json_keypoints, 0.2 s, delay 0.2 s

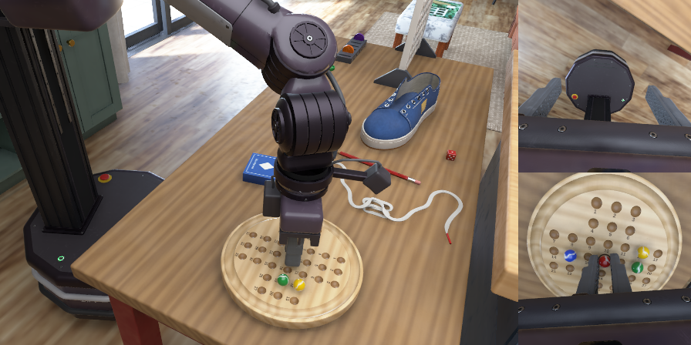R 551 -567 33, 0 0 -100, 0 -100 0, 14. L 376 -5 186, 0 0 -100, 0 -100 0, 110. Camera 508 -955 474, -2 79 -62, 100 5 4
{"right": {"points": [550.8, -567.0, 152.8, 551.0, -550.2, 32.8, 551.0, -584.4, 32.9]}, "left": {"points": [375.8, -5.1, 305.6, 375.6, -69.9, 185.5, 375.5, 60.1, 185.7]}}

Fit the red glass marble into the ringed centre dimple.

{"right": {"points": [550.6, -566.7, 152.4, 550.9, -544.0, 32.3, 550.8, -590.2, 32.5]}, "left": {"points": [375.5, -5.1, 305.7, 375.4, -70.0, 185.6, 375.4, 60.0, 185.7]}}
